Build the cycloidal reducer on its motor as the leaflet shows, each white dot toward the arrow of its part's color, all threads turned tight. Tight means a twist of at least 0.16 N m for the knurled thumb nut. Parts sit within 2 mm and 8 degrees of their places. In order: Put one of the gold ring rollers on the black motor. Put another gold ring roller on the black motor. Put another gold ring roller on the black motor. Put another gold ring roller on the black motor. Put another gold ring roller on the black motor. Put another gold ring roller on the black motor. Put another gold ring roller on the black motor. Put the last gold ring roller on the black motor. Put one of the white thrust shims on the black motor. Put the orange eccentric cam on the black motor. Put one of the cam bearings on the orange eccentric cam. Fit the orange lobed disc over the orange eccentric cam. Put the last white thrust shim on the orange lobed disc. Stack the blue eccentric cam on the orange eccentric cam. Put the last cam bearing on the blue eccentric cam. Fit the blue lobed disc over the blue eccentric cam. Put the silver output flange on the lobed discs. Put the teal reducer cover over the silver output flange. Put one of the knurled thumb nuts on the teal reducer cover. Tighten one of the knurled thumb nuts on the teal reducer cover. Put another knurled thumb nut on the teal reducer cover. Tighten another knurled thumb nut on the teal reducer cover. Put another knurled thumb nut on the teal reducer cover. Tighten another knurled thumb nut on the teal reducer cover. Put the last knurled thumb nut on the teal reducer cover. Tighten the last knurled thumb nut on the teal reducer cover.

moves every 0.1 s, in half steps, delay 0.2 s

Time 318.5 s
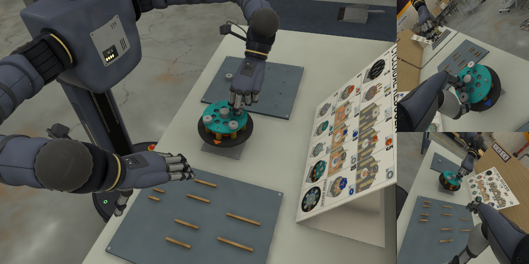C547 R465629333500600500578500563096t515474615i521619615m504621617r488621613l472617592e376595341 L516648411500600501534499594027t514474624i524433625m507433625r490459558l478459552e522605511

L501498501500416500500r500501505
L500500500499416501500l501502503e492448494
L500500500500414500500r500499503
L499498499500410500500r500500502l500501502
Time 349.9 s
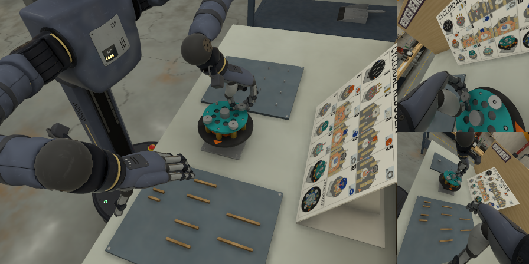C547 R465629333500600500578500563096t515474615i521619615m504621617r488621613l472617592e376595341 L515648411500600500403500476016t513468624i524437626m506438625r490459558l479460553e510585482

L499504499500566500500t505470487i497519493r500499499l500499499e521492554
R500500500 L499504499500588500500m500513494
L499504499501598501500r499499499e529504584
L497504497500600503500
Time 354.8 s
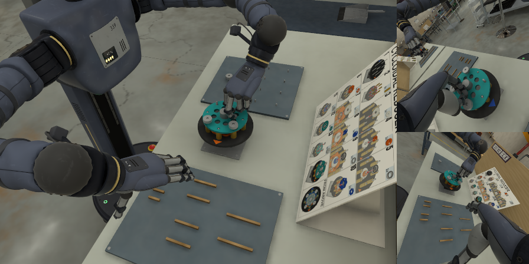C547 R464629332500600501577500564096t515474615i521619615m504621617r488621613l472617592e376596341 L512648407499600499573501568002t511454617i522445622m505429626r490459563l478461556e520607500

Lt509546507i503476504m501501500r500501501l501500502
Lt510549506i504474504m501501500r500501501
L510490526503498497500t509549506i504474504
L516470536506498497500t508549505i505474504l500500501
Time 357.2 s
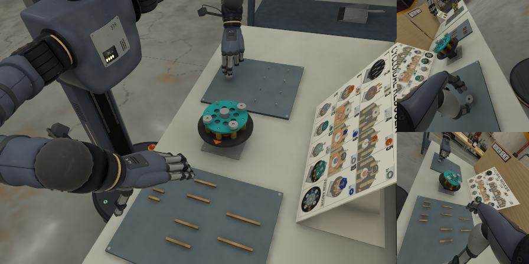C547 R465629333500600500577500563096t515474615i521619615m504621617r488621613l472617592e376595341 L511666479500600500510500600030t515476624i524431625m507430625r490460566l479461560e495611579

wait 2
L500500500
Re497492500 L501510499e503490497
L502526496
L502534496
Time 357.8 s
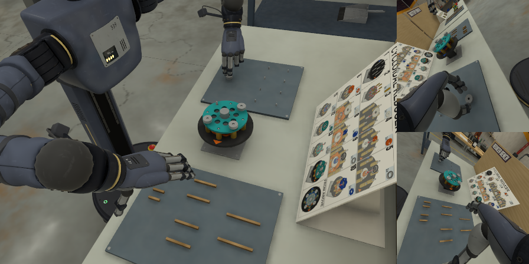C547 R465629333500600500577500563096t515474615i521619615m504621617r488621613l472617592e376595341 L511666479500600500510500600030t515476624i524431625m507430625r490460566l479461560e495610579

L501532499
L501520499
hold
hold
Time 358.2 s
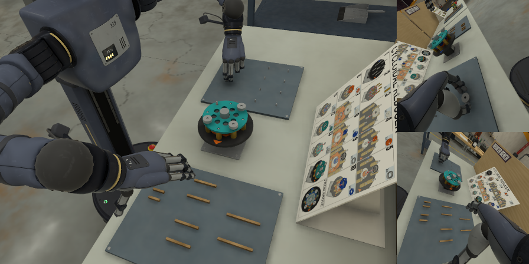C547 R465629333500600500577500563096t515474615i521619615m504621617r488621613l472617592e376594341 L511672479500600500510500600030t515476624i524431625m507430625r490460566l479461560e497611578

hold
Lt500496500i500505500m500505500
hold
Lt500496500i500505500m500506500
Lt500496500i500505500m500506500
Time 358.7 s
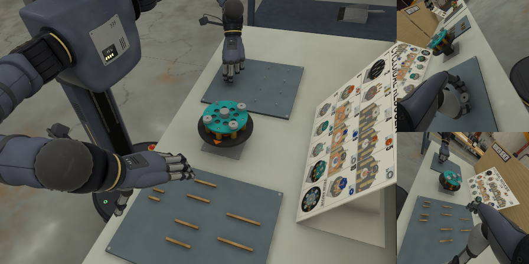C547 R465629333500600500577500563096t515474615i521619615m504621617r488621613l472617592e376594341 L511673479500600500510500600026t515474624i524433625m507433626r490460566l479461560e497611578

Lt500496500i500505500m500506500
Lt499500500i500501500m500501500
Lt500495499i499502499m500502499l500500499
Lt501489497i499504498m499504497r500500497l500500497
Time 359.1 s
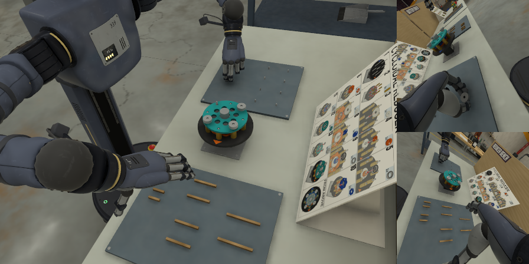C547 R465629333500600500577500563096t515474615i521619615m504621617r488621613l472617592e376594341 L511673479500600500510500600019t515472625i524438626m507438626r490460566l479461560e497611578

Lt501486496i499506498m499506497l501500497
Lr500500497
L500500500i499507498m500506498r500500497l501499498
Ll501499498
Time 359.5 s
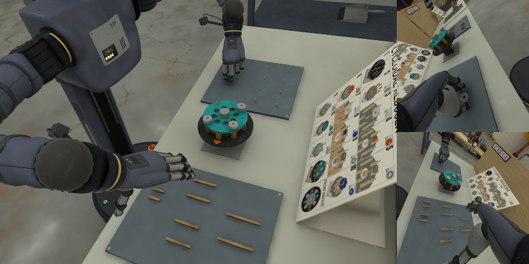C547 R465629333500600500577500563096t515474615i521619615m504621617r488621613l472617592e376594341 L511673479500600500510500600017t515470624i524438625m506439625r490460563l479461557e497611578

Lr500500497l500500498
Lr500500497l500500498
hold
L500490500500498500500r500499498l500499498
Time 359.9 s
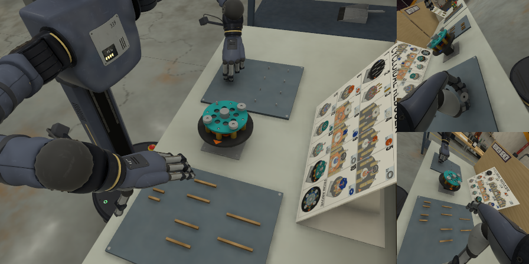C547 R465629333500600500577500563096t515474615i521619615m504621617r488621613l472617592e376594341 L511673479500600500510500600017t515470624i524438625m506439625r490460560l479460554e497611578

L500472500500494500500
L499458496500484500500
L498452489500472500500r500499499l500499499
L496454480500466500500
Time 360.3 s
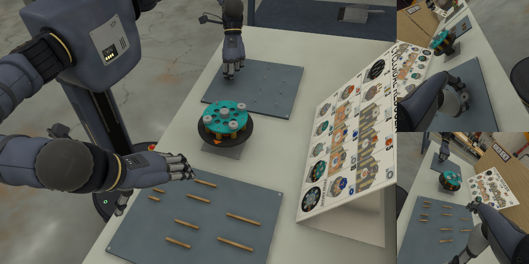C547 R465629333500600500577500563096t515474615i521619615m504621617r488621613l472617592e376594341 L511669479500600500506500600017t515470624i524438625m506439625r490459558l478459552e496610579

L493462468500464500500
L492470461500462500500r499499499
L491474457500462500500
L490476455500462500500
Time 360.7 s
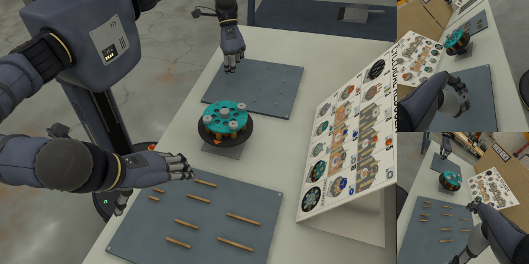C547 R465629333500600500577500563096t515474615i521619615m504621617r488621613l472617592e376594341 L510660473500600500481500598017t515470624i524438625m506439625r490458557l478458551e499609576

L490476455500462500500
L490476455500462500500
L489476454500462500500
L491476454500462500500e544482423
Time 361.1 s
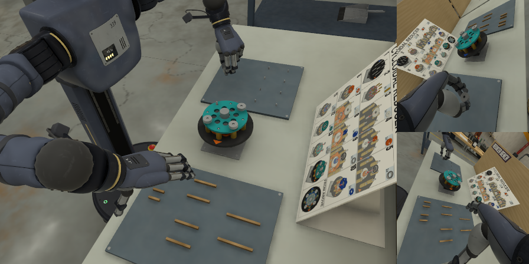C547 R465629333500600500577500563096t515474615i521619615m504621617r488621613l472617592e376594341 L508655464500600501455500589017t515470624i524438625m506439625r490458556l478458551e508607564

L491476454500462500500e540476416
L491476454500462500500
L490476455500462500500
L490476455500464500500
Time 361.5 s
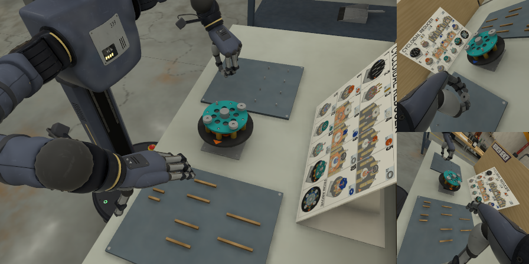C547 R465629333500600500577500563096t515474615i521619615m504621617r488621613l472617592e376595341 L506649453500600501429500570017t515470624i524438625m506439625r490458556l478458551e517603547

L490478455500464500500
L490478455500462500500
L490476455500462500500
L490476453500464500500e498468408
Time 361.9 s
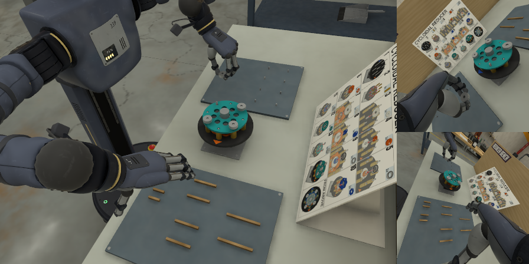C547 R465629333500600500577500563096t515474615i521619615m504621617r488621613l472617592e376595341 L504644443500600500412500548017t515470624i524438625m506439625r490458556l478458551e521599527

L490478453500464500500e489452413
L489482454501462499500e484446415
L489484454501462499500e478446421
L490488453500464500500e472452423
